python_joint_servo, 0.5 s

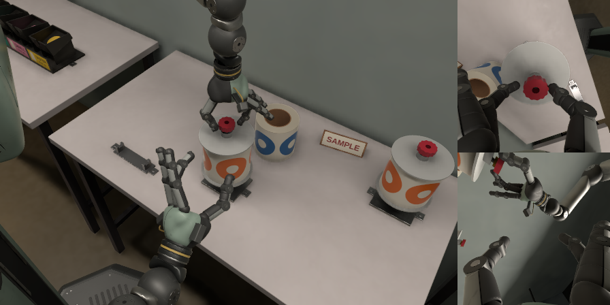R joints -36 27 -8 111 -10 48 -28, 388 -153 1110, 70 57 42, -66 31 68, 84, tips 0 -51 145, 23 99 133, 0 50 147, -23 102 129. L joints 91 12 -107 89 -72 1 158, 515 20 1037, 0 -2 -100, -99 15 0, 47, tips 0 34 145, 23 -102 130, 0 -31 146, -23 -102 129. Torso joints 918. Base. Camera 216 -582 1682, 30 59 -75, 90 -45 0
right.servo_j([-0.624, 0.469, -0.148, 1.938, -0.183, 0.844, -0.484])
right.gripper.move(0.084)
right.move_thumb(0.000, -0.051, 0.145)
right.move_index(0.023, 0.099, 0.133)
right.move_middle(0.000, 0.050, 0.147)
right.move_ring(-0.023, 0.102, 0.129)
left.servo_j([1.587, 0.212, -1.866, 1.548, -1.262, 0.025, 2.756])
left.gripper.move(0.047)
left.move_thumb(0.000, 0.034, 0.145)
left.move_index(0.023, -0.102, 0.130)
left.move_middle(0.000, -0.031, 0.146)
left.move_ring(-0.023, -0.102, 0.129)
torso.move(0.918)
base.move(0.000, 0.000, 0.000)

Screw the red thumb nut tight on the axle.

right.move_index(0.023, 0.102, 0.130)
right.move_middle(0.000, 0.051, 0.147)
left.servo_j([1.607, 0.210, -1.892, 1.554, -1.237, 0.053, 2.499])
left.gripper.move(0.020)
left.move_thumb(0.000, 0.020, 0.142)
left.move_index(0.023, -0.096, 0.135)
left.move_middle(0.000, -0.012, 0.142)
left.move_ring(-0.023, -0.098, 0.132)
